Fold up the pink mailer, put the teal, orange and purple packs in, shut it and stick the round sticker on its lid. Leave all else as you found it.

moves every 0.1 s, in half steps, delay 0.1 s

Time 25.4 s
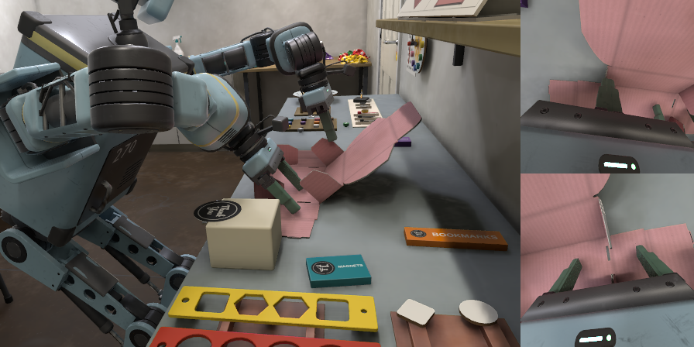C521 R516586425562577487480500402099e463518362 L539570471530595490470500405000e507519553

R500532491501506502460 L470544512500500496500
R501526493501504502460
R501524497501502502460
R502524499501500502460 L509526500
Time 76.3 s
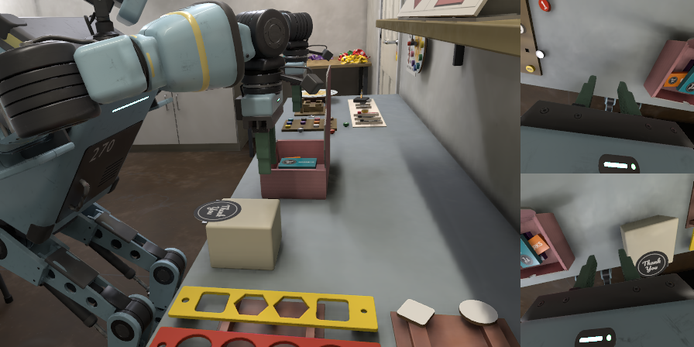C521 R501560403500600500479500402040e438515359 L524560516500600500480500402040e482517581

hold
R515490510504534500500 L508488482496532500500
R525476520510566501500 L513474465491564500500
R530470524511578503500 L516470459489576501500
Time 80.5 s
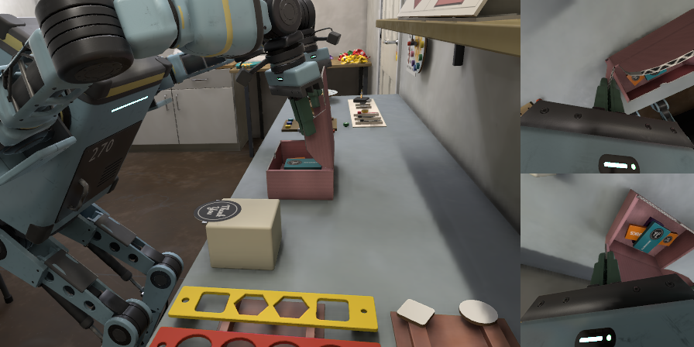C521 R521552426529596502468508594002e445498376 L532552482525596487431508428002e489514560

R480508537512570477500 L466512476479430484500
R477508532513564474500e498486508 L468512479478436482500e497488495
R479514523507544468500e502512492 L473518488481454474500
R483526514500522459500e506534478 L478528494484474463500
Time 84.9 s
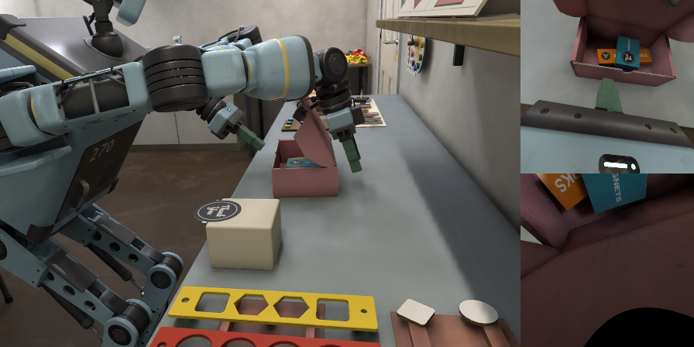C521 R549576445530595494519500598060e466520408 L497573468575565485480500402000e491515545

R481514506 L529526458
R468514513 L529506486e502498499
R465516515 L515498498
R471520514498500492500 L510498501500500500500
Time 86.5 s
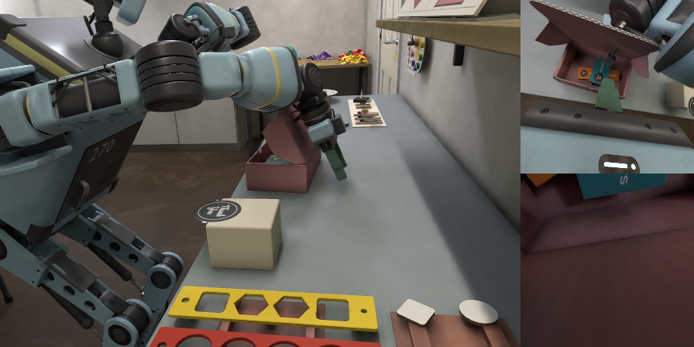C521 R543582448538592492520500598060e465518403 L493544463567573486480500402000e487502542

hold
hold
R505486460500500500480 L506502527506514499540e499498539
R506474421501502502500e482482453 L514502554513526499500e500500581
R492464408503506505500 L516500565514530501500
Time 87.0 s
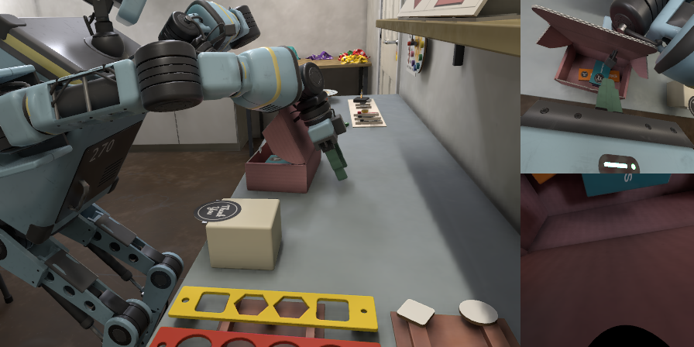C521 R544580442538592492520500598052e463517397 L494544466566573484473503404009e487502550

R471458413502508508500 L516502565514532501500
R458456414500508509500 L518502564513532499500
R454456418 L518500561515532498500
R443458436496494498500 L520500555515532498500
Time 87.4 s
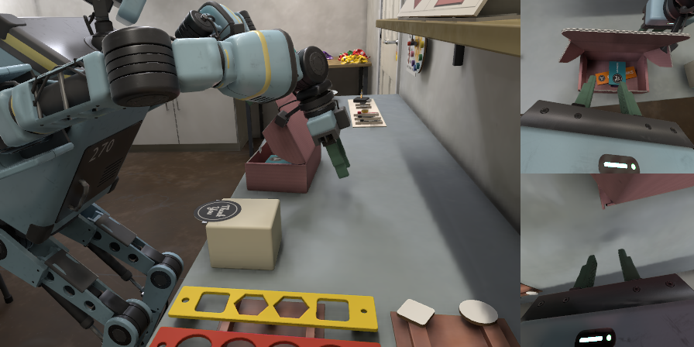C521 R537572423533594491525500597040e455511382 L498544480562575477451513414040e484507570

R432458453492484491500 L523500549515532498500
R429460471489476485500 L528498542515532498500e475516565
R432466486488474484500 L533498534513530499500
R433468492487474482500e441492444 L537498529513530499500
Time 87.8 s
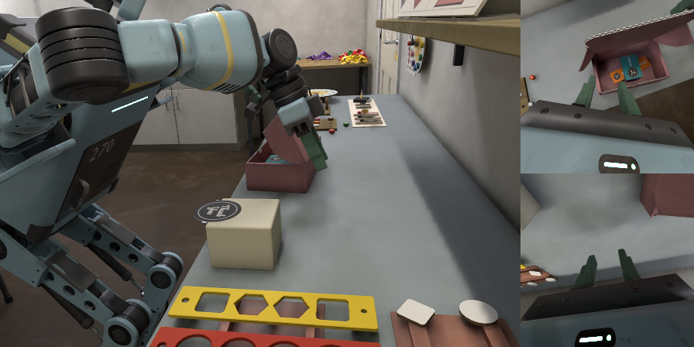C521 R523563414542590491513504599040e441505367 L503544490557577470432523430040e479511585

R435468495486472483500e449514446 L542498525515530498500
R439466507485472486500e460518458 L558498513512526498500
R446466522487472489500e470504476 L570500502509520500500
R452464541486470492500e488500491 L548500500504512500500
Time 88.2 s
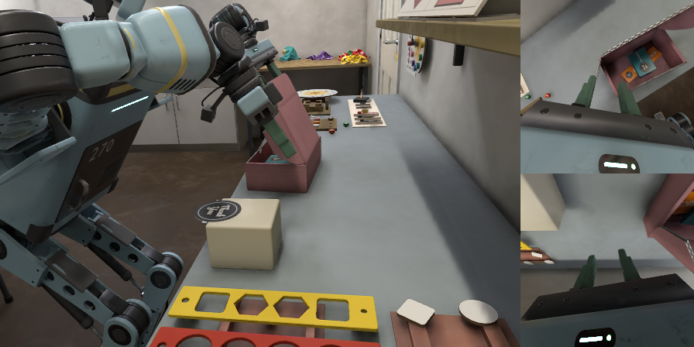C521 R509555415555583492493514599040e431507357 L514543494551579467420529447040e478515589

R457460554486468496500e502494503 L516500500
R462460563486468496500e514494513
R470462568486470496500e524492523
R496472578490476499500
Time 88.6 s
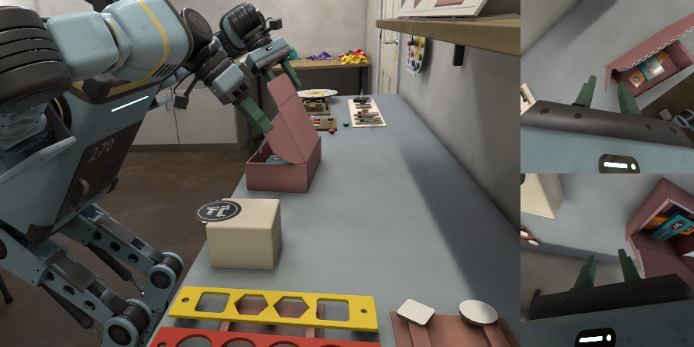C521 R500547427560580498471525592040e434506360 L518543494550580466418530451040e478515588

R522482579495484498500
R521492553497492499500
hold
hold
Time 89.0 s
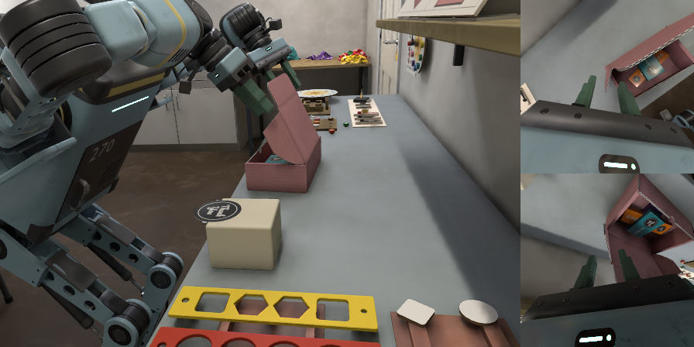C521 R502543440560580500461529588040e441503368 L519543495550580466418530451040e478515588

hold
hold
hold
R512518500500502500482 L508516491500498500482
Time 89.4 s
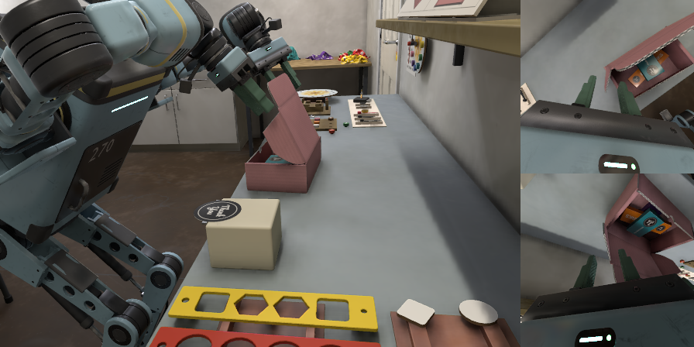C521 R502543440561580501461529588040e441503368 L518543494550580466418530451040e478515588

R523534501502504499500 L518530483498496501500
R528542500502504499500 L523538480498494501500
R525538500502504499478 L522534483498496501475
R513522499 L512520489
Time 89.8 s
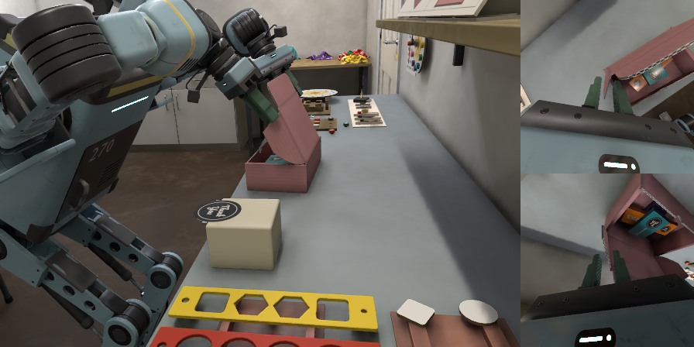C521 R507550440561579500464528589015e444508369 L522549491550580467420529448015e481518585

hold
hold
hold
hold
R503500501501502502500 L502500499499498503500
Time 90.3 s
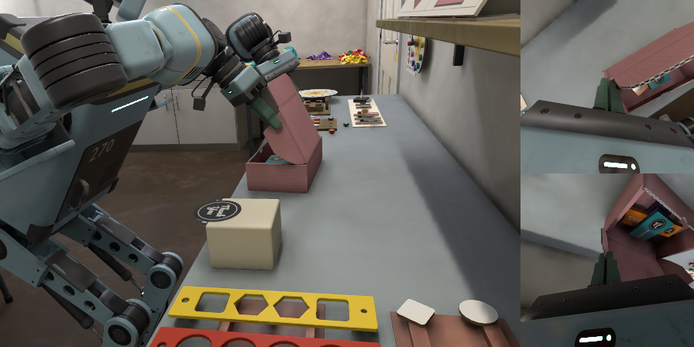C521 R508552440561579499465528589002e445508369 L523551490550580467420529448002e481518584

R507496501508510509500 L507496496498488513500
R513494499514520517500 L512494493498478522500
R518492499516528521500 L513492490498472524500
R518494499518534520500e514488524 L513492490496466525500
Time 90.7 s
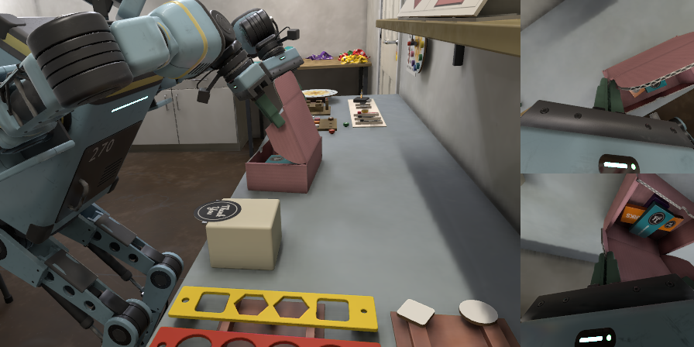C521 R510550440552585499475517595002e447508372 L525549489544586472425517436002e483516579

R513496502517536513500e513488523 L507496492495462519500e509484467
R505500504512538505500 L501498493492460509500e505484476
R501502506510540501500 L498500492490458506500
R499502507511542499500 L496500493490456503500
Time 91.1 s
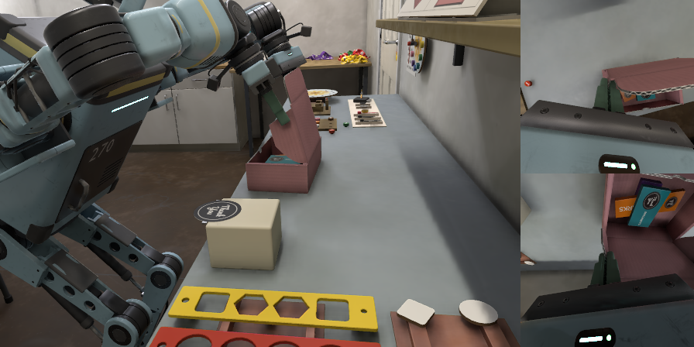C521 R512550440547588493503506600002e449506376 L526549488542588480447506416002e485514573

R499502507510542497500 L496500493489456501500
R498504508508538493500 L494502494489460497500
R492508509505528484500 L487506498489470488500
R483512510498518476500 L483510503487482477500
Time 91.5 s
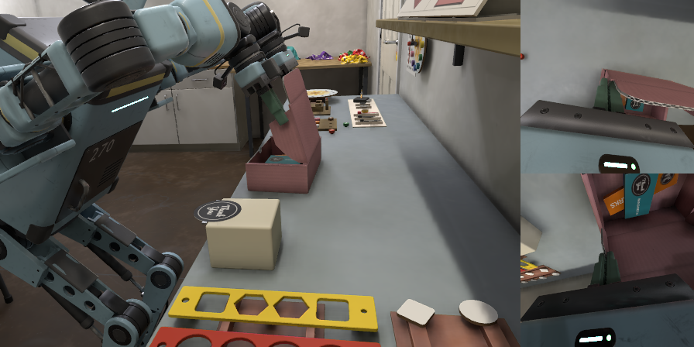C521 R511550442550585485530500595002e451504380 L525549487550586486473500404002e486513571

R475516509494508469500 L478516506488492470500e492508527
R474520510491502464500 L474520508489498465500e492510530
R473524506488500463500 L473524506490500462500e496516521
R476526502488500463500 L475526500490500462500
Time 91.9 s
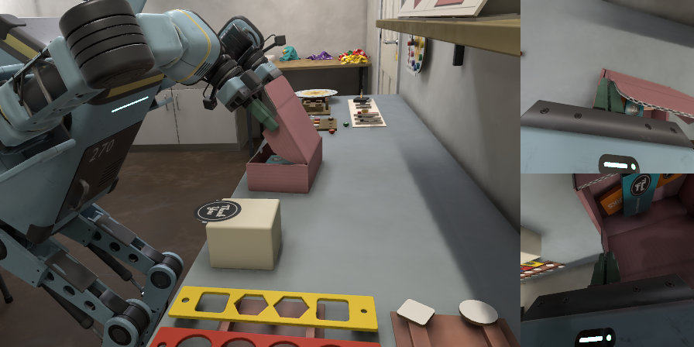C521 R505554443570568477533497594002e452504381 L519553488571568481476497403002e484516577

R482526492488498463500 L478528494490498462500
R486526483489496465500e506510503 L480528486491496464500
R490526474490496466500e505514502 L484528477492494465500
R491526468490496466500e506522494 L485530469492494465500
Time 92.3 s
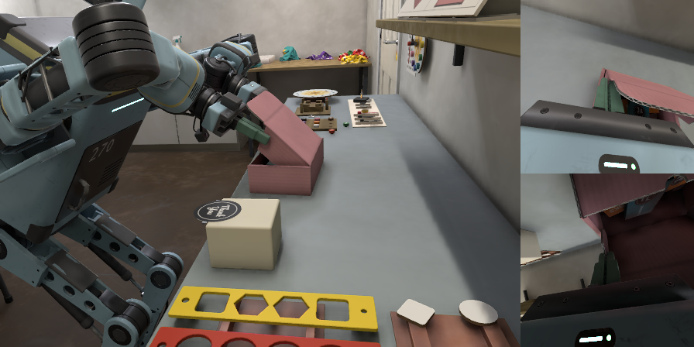C521 R502560440586544475530496595002e453506382 L514559485587544477477496403002e488522572

R494526465492494465500e505530488 L487530466493494467500
R496524465492494470500e504524495 L490528466494492469500
R499522470494496473500e507494517 L494524469494492473500
R498520476494494478500e509442564 L494522473496494477500
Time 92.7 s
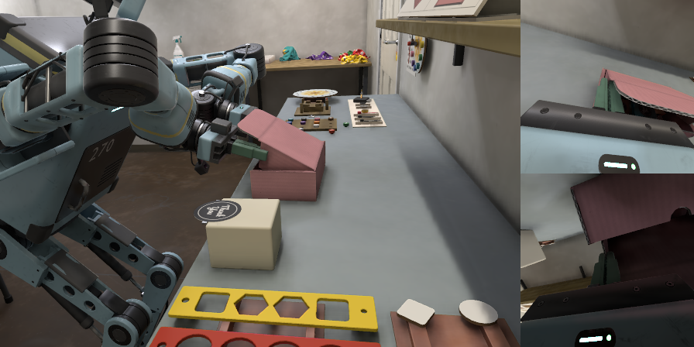C521 R501566432595522476525495597002e455510382 L512564478595521479480495402002e492530557

R498518480495496480500e514422602 L494520478497496479500
R501514486496498484500e515442607 L497516483497496483500
R502508492497498490500e509472568 L500510488
Re502490524 L502506495501498497500
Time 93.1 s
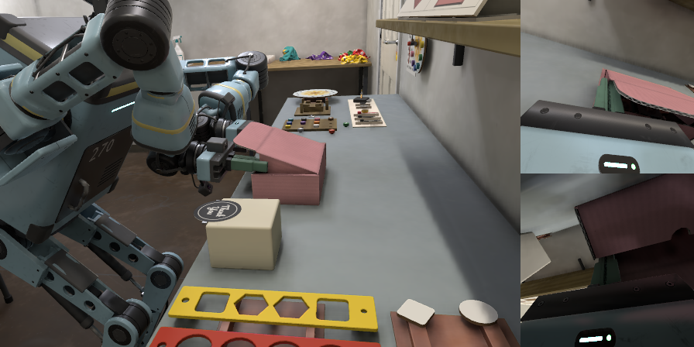C521 R502568429597509478523495597002e457498401 L511567475598509481481494402002e493534548

hold
hold
R503488501503500514500e478478469 L506490499505498513500
R505474502507500528500e454460434 L511478499509498527500
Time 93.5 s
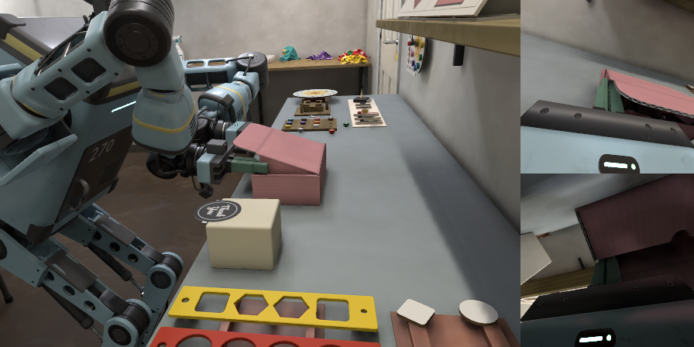C521 R502568428597512478523496597002e455496399 L511567474597512481481495402002e493534549

R507468501508500535500e442462413 L512470498509498536500
R511466499508498535500e441480412 L512470498509498536500
R515466498508498535500e444492417 L514472497509498536500
R515468498510500534500e453502430 L517472497509498536500
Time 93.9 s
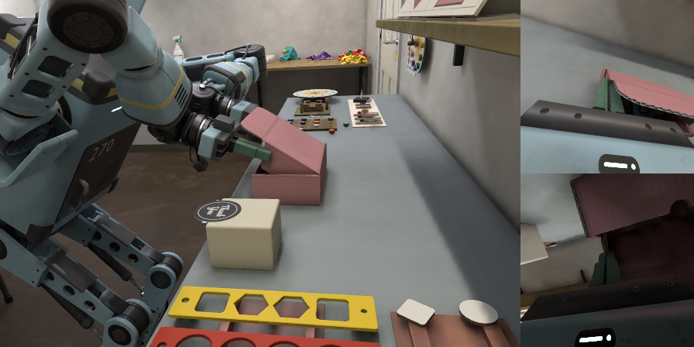C521 R504561428589540479524496597002e443491380 L513560474590539483483496402002e492527555

R517470497510500534500e463506447 L519474496509500536500
R517470497508498530500e471508461 L519476496507500533500
R515476498506498527500e484514472 L514480497507500528500
R512482498505500520518e494518478 L511484496506500522518
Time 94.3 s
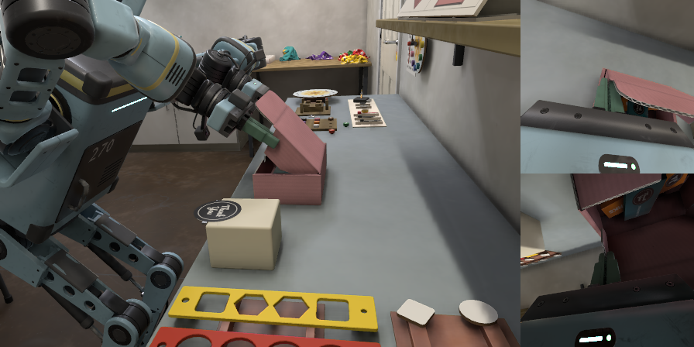C521 R507556427578559482525496597002e438492372 L517555473579559484483497401002e491523557

R508490498503500510500 L508492498502498512500
hold
L500500500
hold
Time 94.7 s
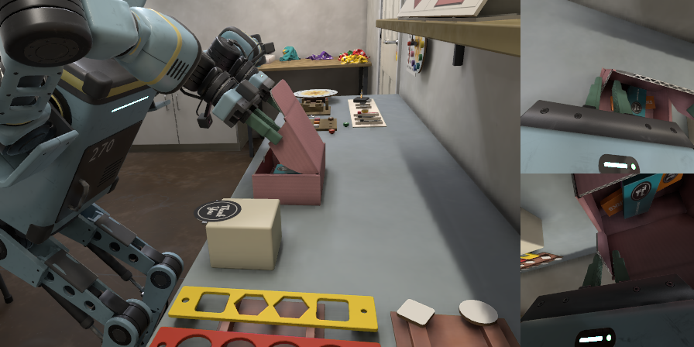C521 R508554427574565483525496597020e437494370 L518554473574565486484497401020e491521557

hold
R496496500500500500504 L496496500500500500504
R472476507e494510485 L471476505
R447456505e487526468 L445460508501500497540
R453468462501500502500e469556437 L435492498500502491540
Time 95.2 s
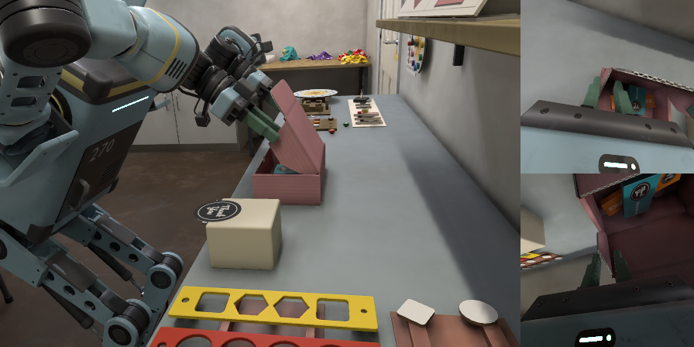C521 R504551428574565483525496597024e435497366 L514550474575565486484497401031e491518556

R478494416500500504500e451580417 L435538486498504485532e503492464
R512520404502500515500e455584429 L437560478498504480500e501474449
R538534417504498528500e475560459 L437560478500504479500e493460426
R550542435505496534500 L442562475498504480500e490466409
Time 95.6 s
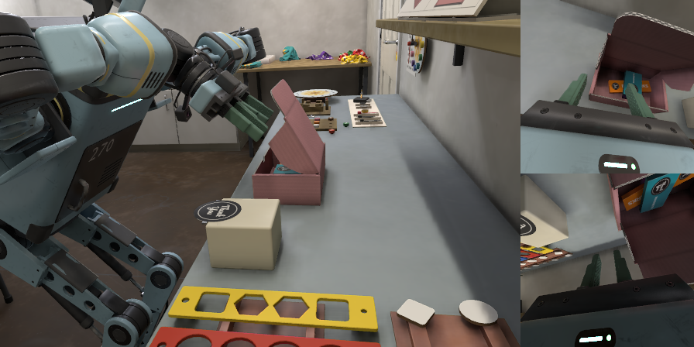C521 R502551412568571485525497597024e427512352 L499558470582555483481499402070e490513545

R555542446505496536500 L451562466497504483500e484476394
R557542454505496536500 L470560448500502491500e486504398
R558538465506498535500 L492556429501500497500e488528410
R557536484507498537500 L501556421
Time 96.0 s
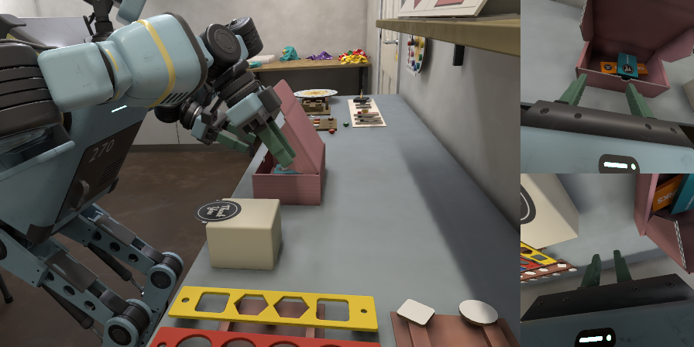C521 R514560401547588490522500597024e433515355 L490571461586547481479500402070e488513523

R554532502507498537500 L504550426
R554528518508500535500 L504528454
R551530533508500535536 L501510486
R550530556507500533500
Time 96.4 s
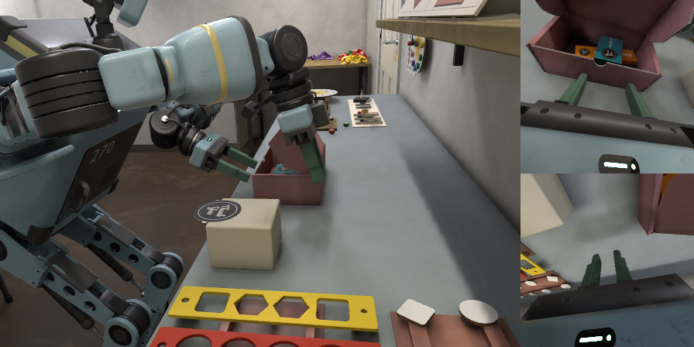C521 R526567402521598496522500598025e449518370 L491579449586547482479500402070e486519514

R547532575506500527500
R537532589504502519500
R526530598501502511500
R519530602500500504500
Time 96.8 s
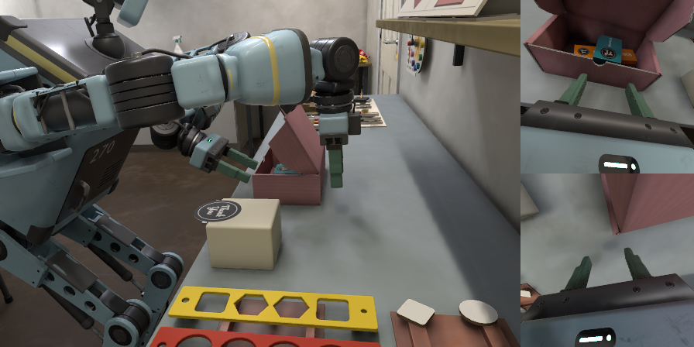C521 R535574420502600500522500598060e463523394 L491580449586547481479500402070e486519514

R515528595501500502500
R511516560
R505504520500500500500
hold
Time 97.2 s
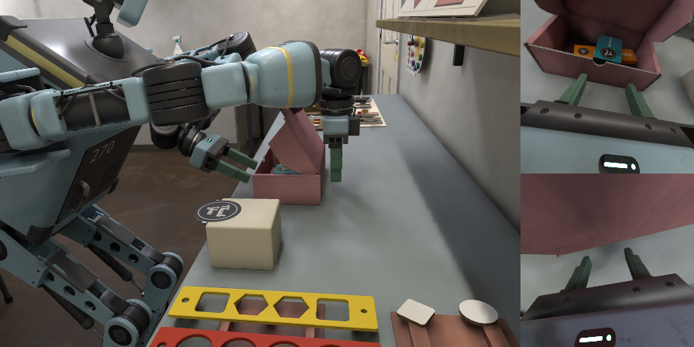C521 R537578436500600500522500598060e466525405 L491579449586547481479500402070e486519515

hold
hold
hold
R502500499
hold
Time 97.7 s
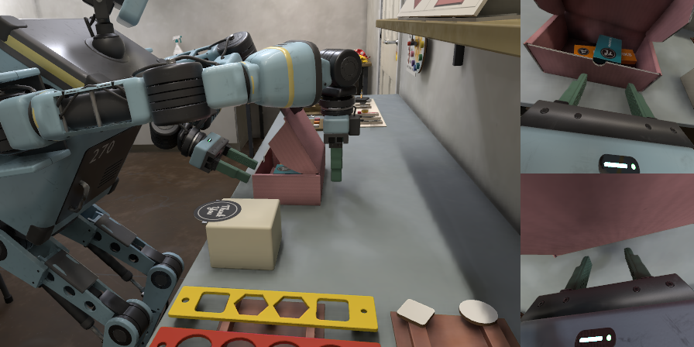C521 R537578436500600500521500598060e466525405 L491579449586547481479500402070e486519515

hold
hold
L508500498
R498502501 L514500497
R485510506 L517502497500498500500
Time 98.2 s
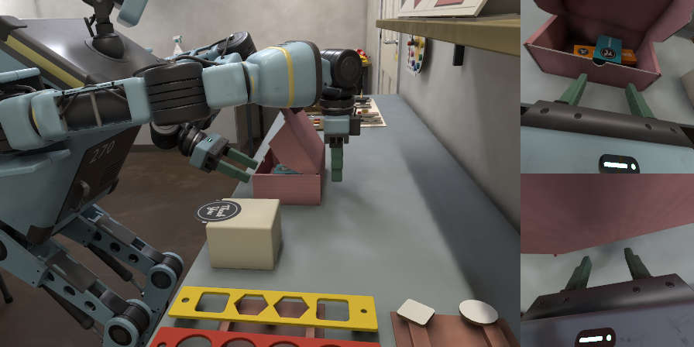C521 R537578436500600500521500598060e466525405 L492579449586547481479500402070e487519515

R473518513500498496500e493494463 L515502498e500496500
R482524508496498484500 L508500498
R497524502494500473500
R506516499493500467500 L500502500
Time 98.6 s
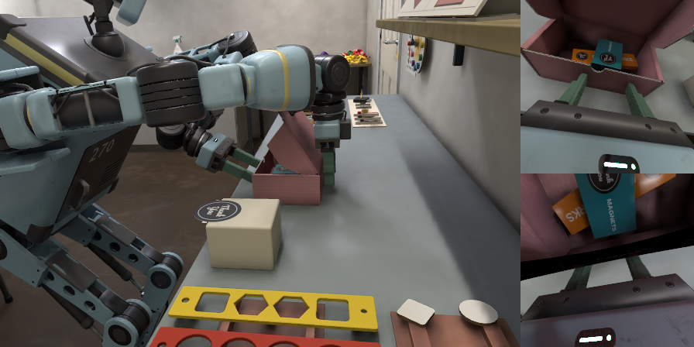C521 R534581437508600498521500598060e464524396 L494580448586547482479500402070e487519515

R511516499491500464500
R517508497492500461500
R517494497493500463500 L498494501501498502460
R509496500496498477500 L475470505502498512460
